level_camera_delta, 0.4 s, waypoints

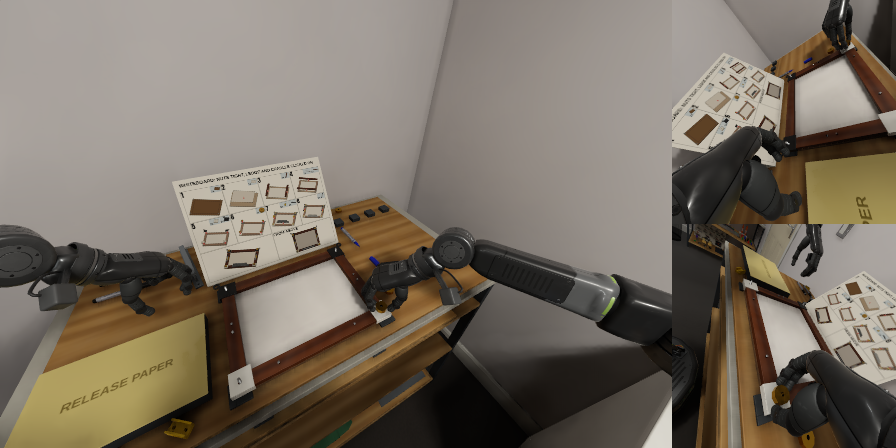R 113 477 323, -4 100 -2, -98 -3 20, 26, tips 14 27 124, 24 69 125, 7 68 125, -10 42 57, -22 42 52. L -349 398 287, 0 100 0, -61 0 -79, 51, tips 15 -13 124, 24 -80 126, 6 -80 126, -10 -40 66, -21 -39 60. Base. Head 0 30. Camera 533, 0 59 81, 100 0 0

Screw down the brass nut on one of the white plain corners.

R497500501500500500503t500498500i500500500m500501500r500497506l501497504 L500500500t500500500i500501500m500501500r500500500l500500500 B500500500 E499500
